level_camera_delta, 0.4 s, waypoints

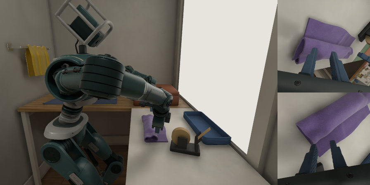R 92 338 659, 1 85 52, 26 -51 82, 27. L 91 339 919, 3 76 -65, 25 -63 -73, 28. Base. Camera 415, 0 24 97, 100 0 0

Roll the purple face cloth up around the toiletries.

R524502512474424464503 L525501490517567448502 B500500500
